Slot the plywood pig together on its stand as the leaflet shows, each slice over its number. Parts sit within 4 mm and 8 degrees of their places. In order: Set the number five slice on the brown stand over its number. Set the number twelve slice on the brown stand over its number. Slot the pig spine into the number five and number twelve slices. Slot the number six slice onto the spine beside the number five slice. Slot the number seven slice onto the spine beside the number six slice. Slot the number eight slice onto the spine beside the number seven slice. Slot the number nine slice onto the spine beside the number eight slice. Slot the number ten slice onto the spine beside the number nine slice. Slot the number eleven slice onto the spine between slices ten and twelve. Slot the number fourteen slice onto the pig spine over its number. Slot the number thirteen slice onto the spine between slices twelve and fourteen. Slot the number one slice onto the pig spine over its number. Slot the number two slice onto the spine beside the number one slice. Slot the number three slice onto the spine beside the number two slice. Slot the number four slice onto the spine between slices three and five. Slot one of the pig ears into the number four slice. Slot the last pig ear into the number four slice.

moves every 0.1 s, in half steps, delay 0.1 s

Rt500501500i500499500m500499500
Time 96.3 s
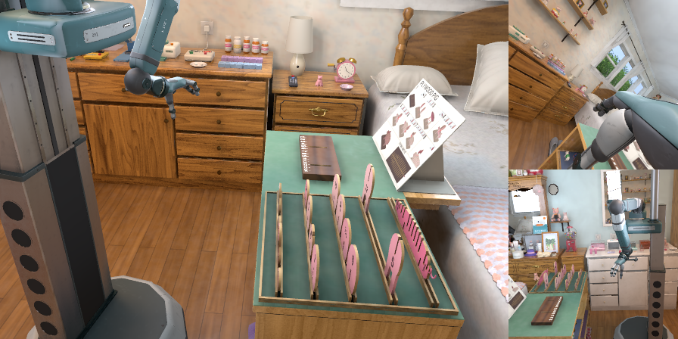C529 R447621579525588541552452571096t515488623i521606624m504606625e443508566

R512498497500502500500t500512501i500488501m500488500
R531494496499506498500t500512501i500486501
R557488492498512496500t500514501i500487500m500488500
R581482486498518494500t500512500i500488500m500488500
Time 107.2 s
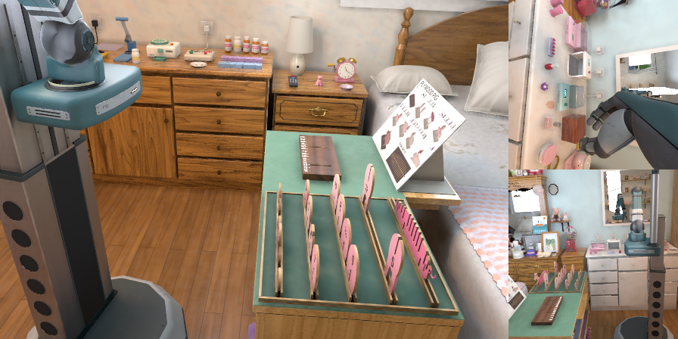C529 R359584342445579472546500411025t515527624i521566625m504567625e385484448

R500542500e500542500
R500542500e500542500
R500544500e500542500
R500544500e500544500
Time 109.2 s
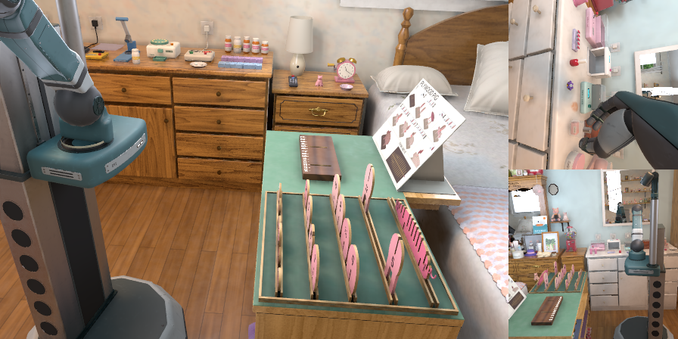C529 R359621342445579472546500411025t515527624i521566625m504567625e386522449

B500500501
B500500505
B500500513
B500500522
B500500529
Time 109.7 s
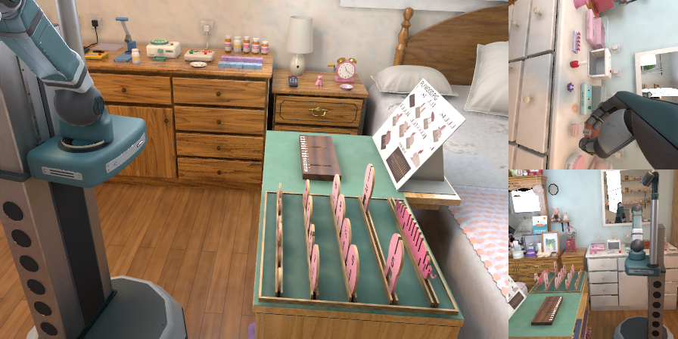C529 R361621342446579471547500412025t515527624i521566625m504567625e386522449

B500500536
R503500501 B500500543
B500500551
B500500557
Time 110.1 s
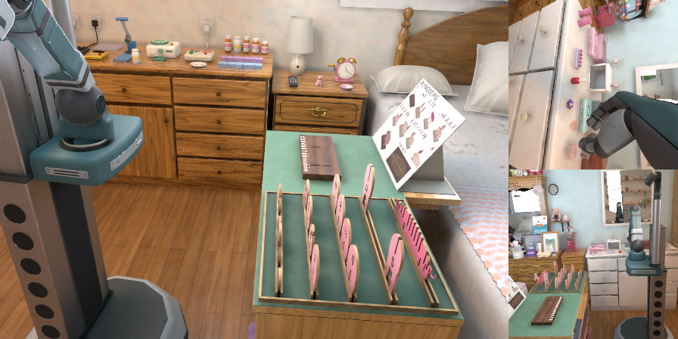C529 R377621341449579466556500417025t515527624i521566625m504567625e392522449

B500500562
B500500567
R502500500 B500500573
B500500577
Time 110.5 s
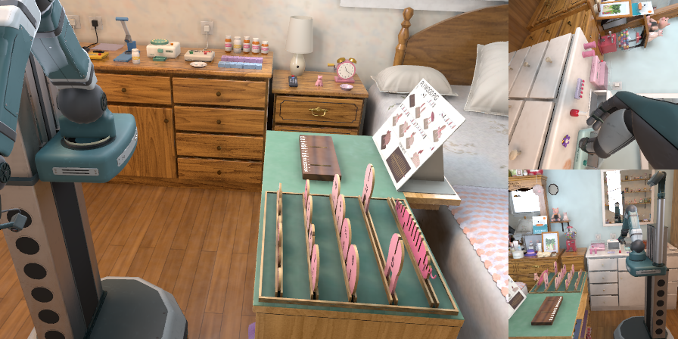C529 R405621343456579457570500428025t515527624i521566625m504567625e400522452

B500500580
B500500582
B500500585
B500500586
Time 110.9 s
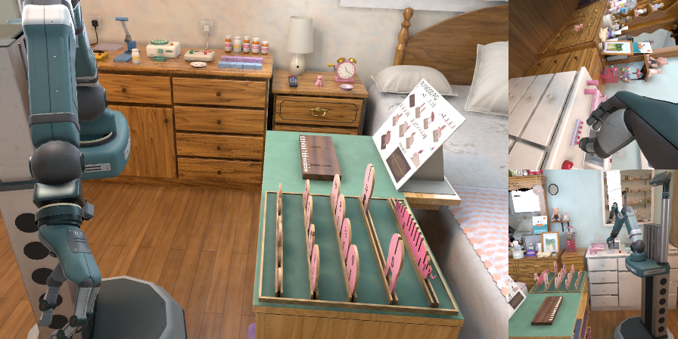C529 R441621353467579448584500446025t515527624i521566625m504567625e411522458

B500500588
B500500587
B500500587
B500500585
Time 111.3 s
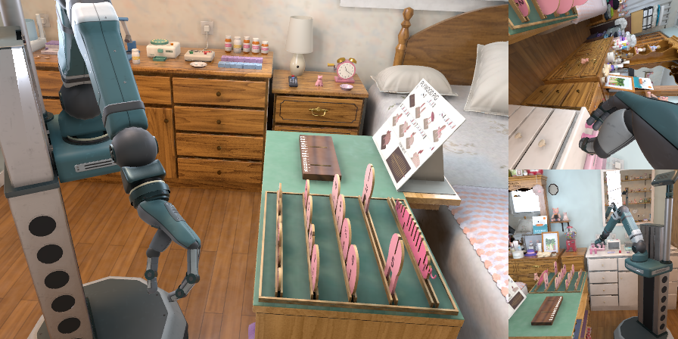C529 R476621372481579442595500469025t515527624i521566625m504567625e420522466

B500500583
B500500580
B500500576
B500500573
